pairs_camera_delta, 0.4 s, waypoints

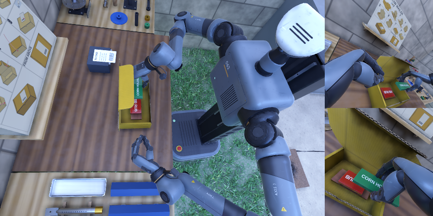R -122 -110 855, -12 50 86, -99 3 -16, 40, tips 17 16 124, 26 73 125, 6 73 125, -15 73 121. L -80 126 707, -7 -81 58, 98 6 20, 0, tips 16 -41 123, 24 -52 125, 6 -50 125, -13 -52 121. Base. Camera 1636, 16 -38 -91

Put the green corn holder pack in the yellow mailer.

R: position x=-4 y=+77 z=+4 rotation rx=-0.6 ry=-3.4 rz=+1.5 grip=-15 thumb thumb_x=+1 thumb_y=+17 thumb_z=-3 index index_x=-1 index_y=-11 index_z=-2 middle middle_x=+0 middle_y=-6 middle_z=-1 ring ring_x=+0 ring_y=-2 ring_z=-1 | L: position x=+0 y=+0 z=+0 rotation rx=+0.0 ry=+0.0 rz=+0.0 thumb thumb_x=+1 thumb_y=-3 thumb_z=-1 index index_x=+0 index_y=+3 index_z=+0 middle middle_x=+0 middle_y=+1 middle_z=+0 ring ring_x=+0 ring_y=-1 ring_z=+0 | base forward=+0 left=+0 turn_left=+0.0
